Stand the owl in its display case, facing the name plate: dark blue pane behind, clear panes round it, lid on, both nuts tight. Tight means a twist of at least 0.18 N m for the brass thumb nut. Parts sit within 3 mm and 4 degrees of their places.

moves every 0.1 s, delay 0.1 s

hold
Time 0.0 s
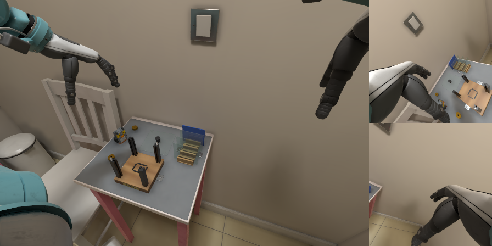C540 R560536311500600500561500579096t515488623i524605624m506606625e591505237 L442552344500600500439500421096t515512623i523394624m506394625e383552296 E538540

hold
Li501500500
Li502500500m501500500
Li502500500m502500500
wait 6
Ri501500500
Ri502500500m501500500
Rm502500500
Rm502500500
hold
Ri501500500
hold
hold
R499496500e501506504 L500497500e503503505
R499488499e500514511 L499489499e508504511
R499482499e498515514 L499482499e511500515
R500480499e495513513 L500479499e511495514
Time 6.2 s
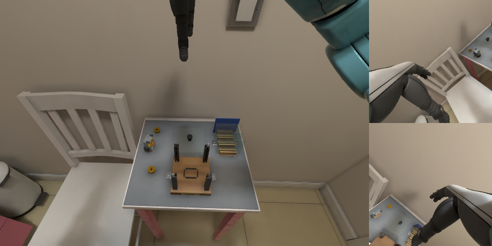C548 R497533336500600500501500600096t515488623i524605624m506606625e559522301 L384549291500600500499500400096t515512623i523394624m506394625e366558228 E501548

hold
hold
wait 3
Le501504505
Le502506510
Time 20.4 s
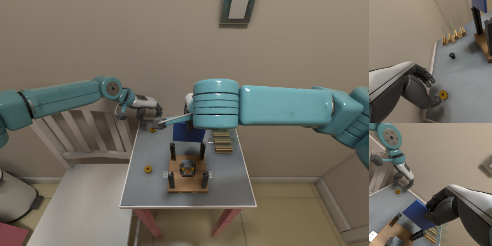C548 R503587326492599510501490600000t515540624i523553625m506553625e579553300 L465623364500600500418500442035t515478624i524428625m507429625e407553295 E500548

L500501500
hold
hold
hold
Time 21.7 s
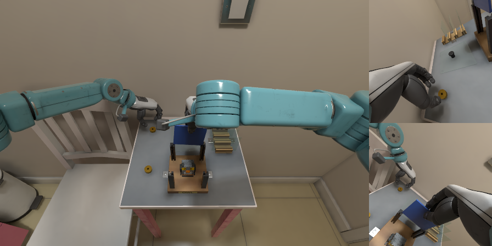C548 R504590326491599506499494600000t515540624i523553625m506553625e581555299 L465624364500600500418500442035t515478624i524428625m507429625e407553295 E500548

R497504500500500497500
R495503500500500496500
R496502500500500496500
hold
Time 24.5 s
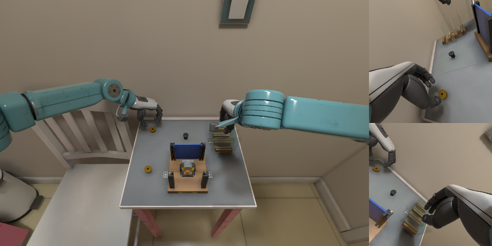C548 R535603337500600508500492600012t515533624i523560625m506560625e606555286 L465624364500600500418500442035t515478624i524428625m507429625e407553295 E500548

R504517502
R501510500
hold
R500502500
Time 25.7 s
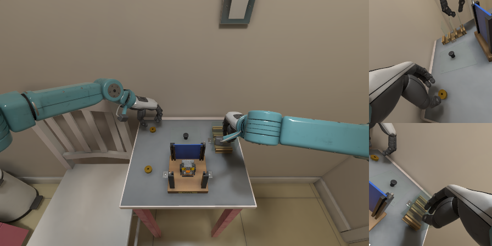C548 R537615337500600508499492600007t515535624i523558625m506558625e606561283 L465624364500600500418500442035t515478624i524428625m507429625e407553295 E500548

Rt500503500i500495500m500495500
Rt500503500i500495500m500495500
Ri500496500m500496500
Rt501506498i499497498m500498498
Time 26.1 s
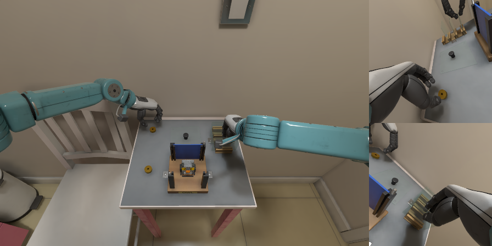C548 R537616337500600508499492600001t515537624i524553626m506553626e606561283 L465624364500600500418500442035t515478624i524428625m507429625e407553295 E500548

Rt502514495i498494497m500495496
Rt502520492i498492496m499492495
Rt502518492
Rt502518493i498490496m499491496
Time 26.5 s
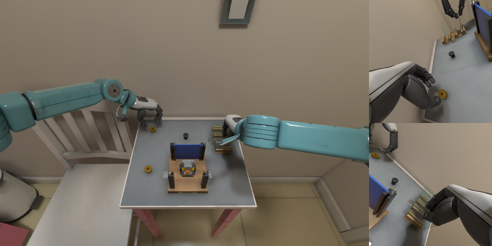C548 R537616337500600508499492600000t515540623i523552625m506553625e606562283 L465624364500600500418500442035t515478624i524428625m507429625e407553295 E500548

R500494500e500494503
R500483500
R500468500
R500454500
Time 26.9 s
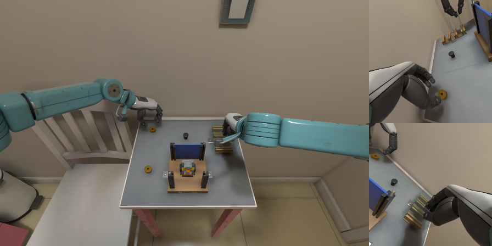C548 R537609337500600509499491600000t515539624i524552625m506552625e607557284 L465624363500600500418500442035t515478624i524428625m507429625e407553295 E500548

R499446499499499500500e502473505
R497444499499497500500e501470506
R490452496500491500500
R482467492499483500500
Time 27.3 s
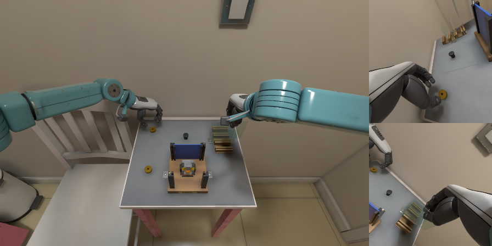C548 R535588336499600508494492599000t515539624i524552625m506552625e607547286 L466624364500600500418500442035t515478624i524428625m507429625e407553295 E500548

R472480487499473501500
R464490484499465502500
R459496482498460502500
R456497481498458502500e490498508
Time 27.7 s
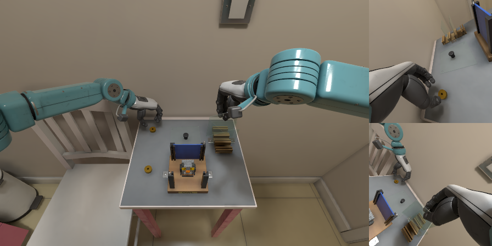C548 R521582329495600505449493586000t515539624i524552625m506552625e606545287 L465624364500600500418500442035t515478624i524428625m507429625e407553295 E500548

R455497480498457503500e485498511
R455497480498457503500
R456498481498458503500
R457498482499460503500
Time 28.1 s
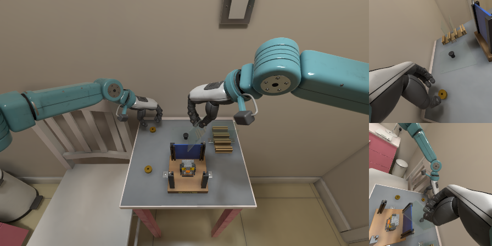C548 R504581322491600498412493548000t515539624i524552625m506552625e597545293 L465624364500600500418500442035t515478624i524428625m507429625e407553295 E500548

R463503485499466503500
R472510488499474502500
R483513492499483501500
R493512496500492500500
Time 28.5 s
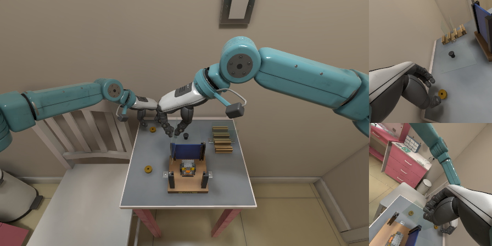C548 R490583316490599492401491505000t515539624i524552625m506552625e585550298 L465624364500600500418500442035t515478624i524428625m507429625e407553295 E500548

R498509499
R500506500
hold
hold
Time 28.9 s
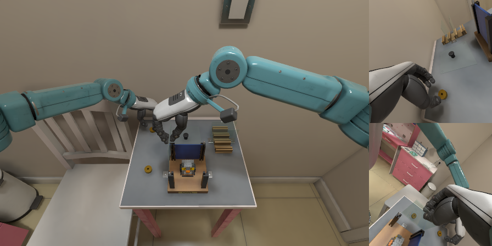C548 R489586315491599492400491501000t515539624i524552625m506552625e585551298 L465624364500600500418500442035t515478624i524428625m507429625e407553295 E500548

R500501500
R500501500500499500500
hold
hold
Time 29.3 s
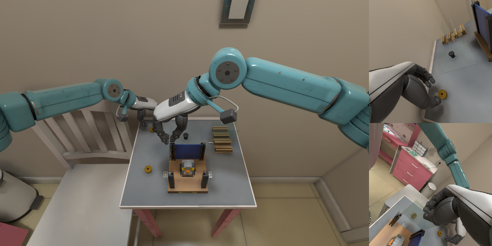C548 R489587315491599492400491501000t515539624i524552625m506552625e584551298 L465624364500600500418500442035t515478624i524428625m507429625e407553295 E500548

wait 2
R500501500
R501503500501501500500
R501505499501501499500
R501505499
R500504500
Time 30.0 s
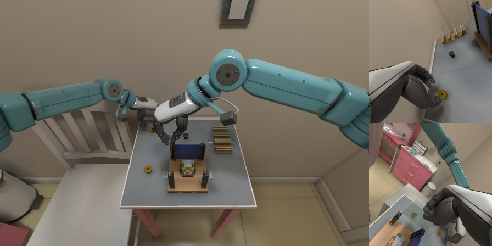C548 R489588315492599493400492501000t515539624i524552625m506552625e585552298 L465624364500600500418500442035t515478624i524428625m507429625e407553295 E500548

R500504502
R500504503
R500505502
R500505500501500500500
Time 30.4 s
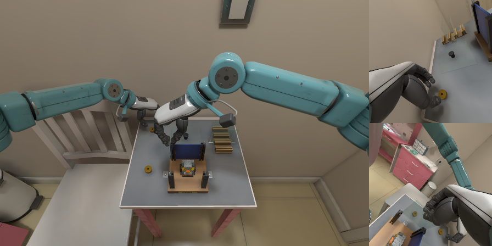C548 R489590316492599493400492501000t515539624i524552625m506552625e584553298 L465624364500600500418500442035t515478624i524428625m507429625e407553295 E500548

R500504497503500500500
R500503495504500500500
R500502496504500500500e504496499
R500501498
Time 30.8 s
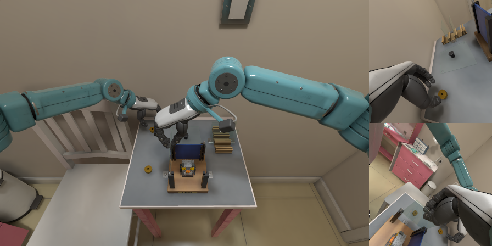C548 R489592315492600497400492501000t515539624i524552625m506552625e586553298 L465624364500600500418500442035t515478624i524428625m507429625e407553295 E500548

hold
hold
R500512498502500500500
R500526497504500500500
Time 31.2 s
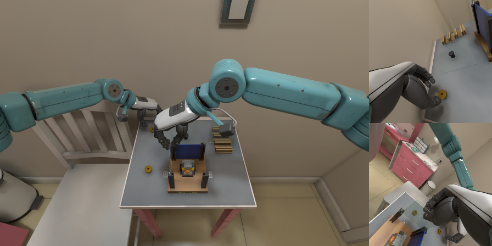C548 R489592315492600498400492501000t515539624i524552625m506552625e586553297 L465624364500600500418500442035t515478624i524428625m507429625e407553295 E500548

R500537497
R500540499t502514494i498494497m499493496
R500535500t501505498i499498499m500498499
R501526500t500499500i500501500m500501500
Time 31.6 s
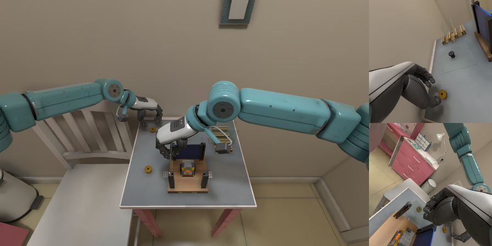C548 R489609314492600501400492501000t515539623i523553625m506553625e586561295 L465624364500600500418500442035t515478624i524428625m507429625e407553295 E500548

R501513500t500498500m500501500
Rt500498500i500501500m500501500
R500501500t500497500i500502500m500502500
Rt500495500i500506499m500506499
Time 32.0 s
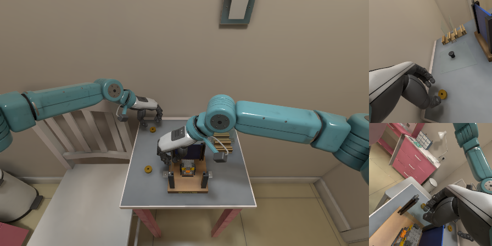C548 R489612314492600501400492501002t515537624i524555625m506555626e586563294 L465624364500600500418500442035t515478624i524428625m507429625e407553295 E500548

R500500500t500497501i500506500m500507500
R500498500t500498501m500504500
R501488501500501500500
R504477503500504500500e506486503
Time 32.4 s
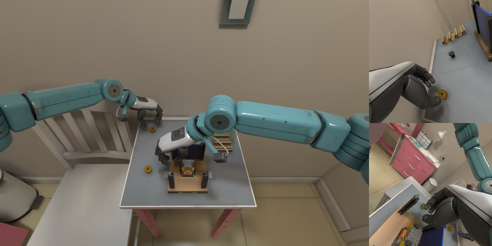C548 R490612314492600501400492501012t515533624i523561625m506561625e586563295 L465624364500600500418500442035t515478624i524428625m507429625e407553295 E500548

R513474509500512500500e515483500
R523477515500521500500
R534485523500532500500
R542492529500540500500
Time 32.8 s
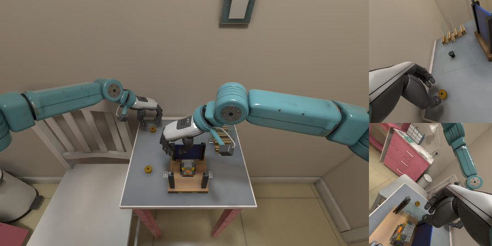C548 R496601318492600503403492523012t515533625i523561625m506561625e595556292 L465624364500600500418500442035t515478624i524428625m507429625e407553295 E500548

R546496531499544501500
R547496532500545501500
R547497532500546500500
R546497533500546500500
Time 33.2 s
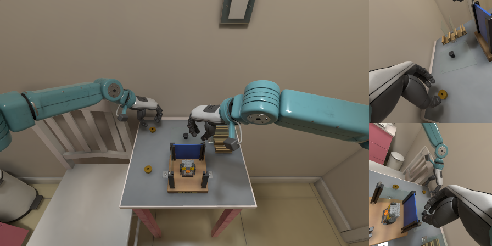C548 R516599332495600507435491576012t515533625i523561625m506561625e604558286 L465624364500600500418500442035t515478624i524428625m507429625e407553295 E500548

R543500531499542500500e502501498
R539504527499538500500e498501501
R529513520500529500500e496506501
R519523513500519500500e495511499
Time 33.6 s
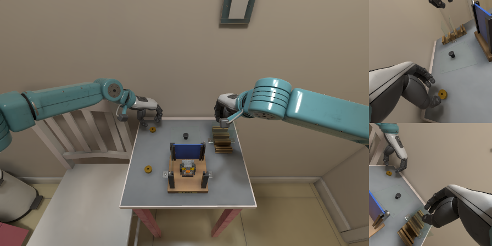C548 R535601345499600508492492599012t515533625i523561625m506561625e604559285 L465624364500600500418500442035t515478624i524428625m507429625e407553295 E500548

R509524507500509499500
R503518502500503499500
R500511500
R500505500
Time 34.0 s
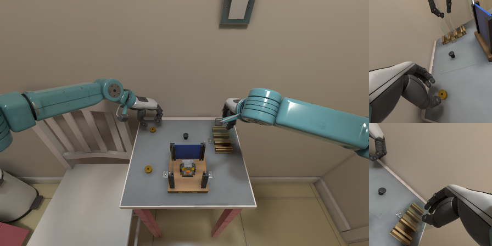C548 R537609346500600508500492600012t515533625i523561625m506561625e603563285 L465624364500600500418500442035t515478624i524428625m507429625e407553295 E500548

hold
hold
hold
R499508498
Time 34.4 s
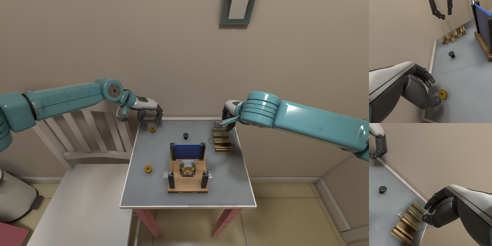C548 R537610347500600508500492600012t515533625i523561625m506561625e603563285 L465624364500600500418500442035t515478624i524428625m507429625e407553295 E500548

R498515497t500504500i500497500m500497500
R498518497t500506500i500495500m500495500
R499515499t500506500i500495500m500495500
R500509499t500506500i500495500m500495500
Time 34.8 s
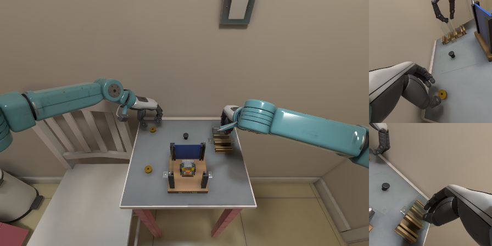C548 R536616346500600508500492600002t515539625i524556626m506556625e602566284 L465624364500600500418500442035t515478624i524428625m507429625e407553295 E500548

Rt500505500i500495500m500495500
Rt500502500i500497500m500499500
R500501500t501510496i499496498m500497498
Rt502518493i498494497m499494496
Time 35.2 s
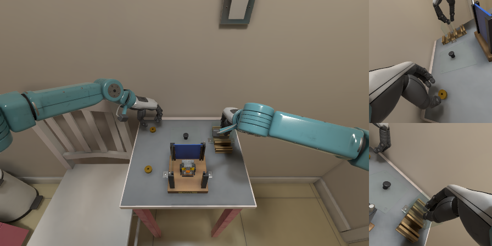C548 R537616346500600508500492600000t515540625i524554626m507555626e602567284 L465624364500600500418500442035t515478624i524428625m507429625e407553295 E500548

Rt503522490i498491495m499491494
hold
Ri498489495m499490495
Rt502520492i497489496
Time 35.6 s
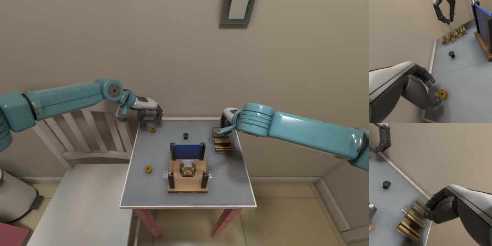C548 R537617345500600508500492600000t515542624i524554625m506555625e602567284 L465624364500600500418500442035t515478624i524428625m507429625e407553295 E500548

R500493500
R500482500
R500467500e503484506
R500453500e504477508
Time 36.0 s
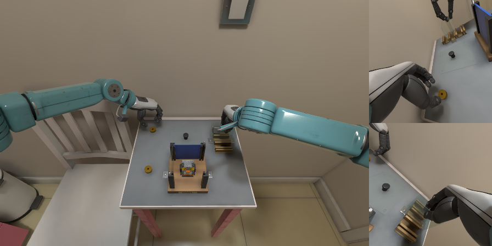C548 R536607345500600508500492600000t515542624i523554625m506554625e603563285 L465624364500600500418500442035t515478624i524428625m507429625e407553295 E500548

R499445500500499500500e503474508
R499445498500497500500e502474506
R496454494499492500500e505478503
R492467489499484501500
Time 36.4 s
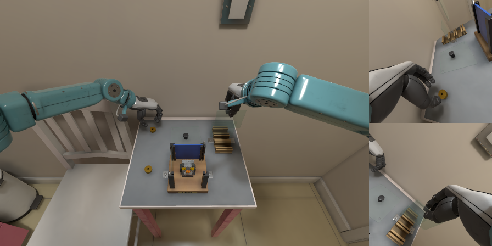C548 R535586344499600508492492599000t515542624i523554625m506554625e605553287 L466624364500600500418500442035t515478624i524428625m507429625e407553295 E500548

R488481484499474501500
R484490478499466502500
R481496474498460502500
R480498472498457502500
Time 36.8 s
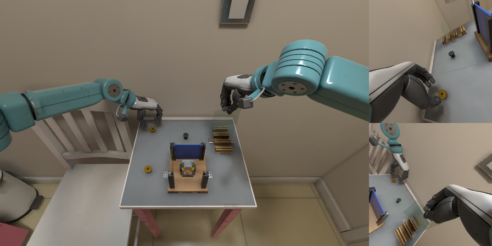C548 R529582335495600505451493587000t515542624i523554625m506554625e610551283 L465624364500600500418500442035t515478624i524428625m507429625e407553295 E500548

R479497472498457503500
R479497472498457503500
R479498473498457503500
R480498475498459502500
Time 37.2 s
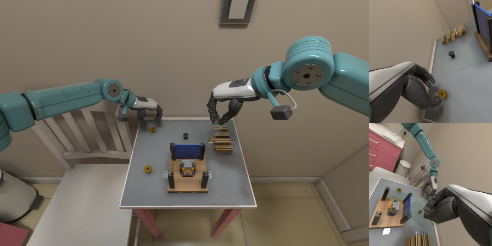C548 R520581323490600498410492542000t515542624i523554625m506554625e609551283 L465624364500600500418500442035t515478624i524428625m507429625e407553295 E500548

R482503478499465502500e484504512
R486509483499473502500
R492513489499483501500
R497513495499491500500
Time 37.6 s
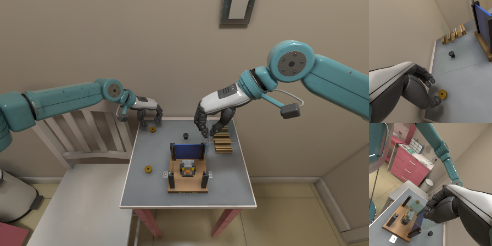C548 R514584316490599492400490502000t515542624i523554625m506554625e604554287 L465624364500600500418500442035t515478624i524428625m507429625e407553295 E500548

R499510498
R500506500
hold
R500501500
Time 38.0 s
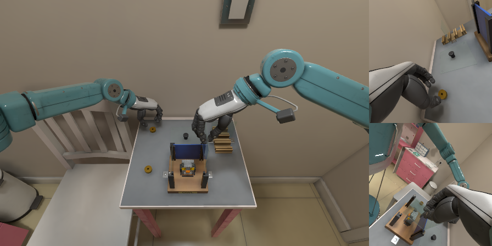C548 R514587315490599492400490501000t515542624i523554625m506554625e603556287 L465624364500600500418500442035t515478624i524428625m507429625e407553295 E500548

hold
R500501500
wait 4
R500501500500500499500
R500503499500498498500
R500504499499498497500
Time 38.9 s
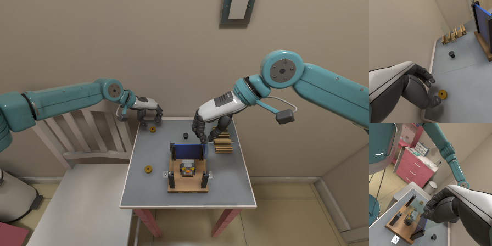C548 R514587315491599492400491501000t515542624i523554625m506554625e603556288 L465624364500600500418500442035t515478624i524428625m507429625e407553295 E500548

R500504499
R500504500
R500504501
R500504503
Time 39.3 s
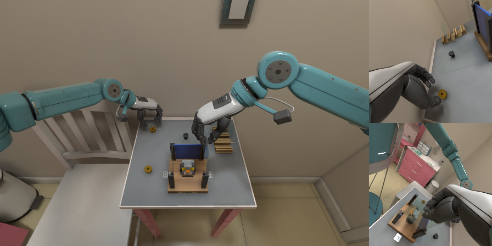C548 R514589315494599491400494499000t515542624i523554625m506554625e602556288 L465624364500600500418500442035t515478624i524428625m507429625e407553295 E500548

R500505502
R500505500501500500500
R500504497503500500500
R500504495505500500500
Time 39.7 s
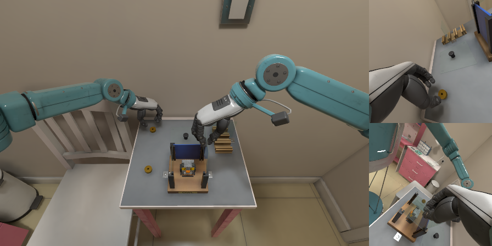C548 R514591316494599492400494499000t515542624i523554625m506555625e602557287 L465624364500600500418500442035t515478624i524428625m507429625e407553295 E500548

R500502495504500500500
R500501498
hold
hold
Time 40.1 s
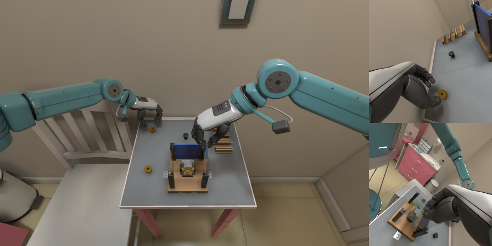C548 R514592314494600496400494499000t515542624i523554625m506554625e603557287 L465624364500600500418500442035t515478624i524428625m507429625e407553295 E500548

R500502500
R500512498502500500500
R500524497504500500500
R500535497
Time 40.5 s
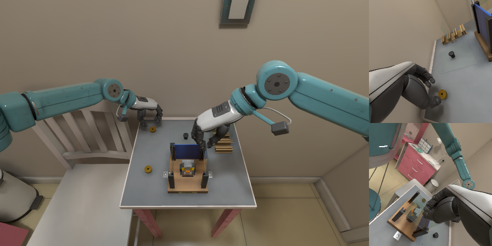C548 R514597314494600499400494499000t515542624i523554625m506554625e604560285 L465624364500600500418500442035t515478624i524428625m507429625e407553295 E500548

R500540499t501515494i499492497m500493497
R500535500t500505498i500497499m500498499
R500526500t500499500i500501500m500501500e499508497
R500513500t500499500i499502500
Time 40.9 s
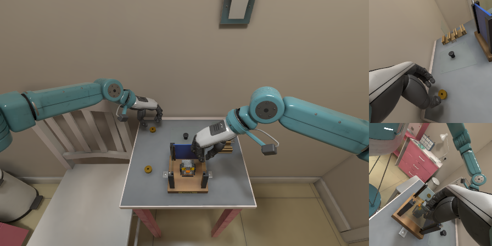C548 R514611314494600499400494499000t515540625i524555626m506555625e604566283 L465624364500600500418500442035t515478624i524428625m507429625e407553295 E500548

R500504500t500499500i499502500m500502500
Rt500498500i500502500m500503500
Rt500493500i500505500m500506500
Ri501504500
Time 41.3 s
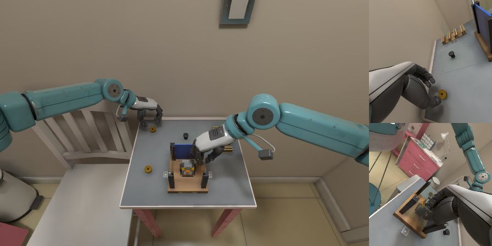C548 R514612314494600499400494499004t514538625i523557625m506558625e604566283 L465624364500600500418500442035t515478624i524428625m507429625e407553295 E500548

Rm500502500
L500501500
R500490500t501500500 L500509499
R500478501500501500500 L501519498
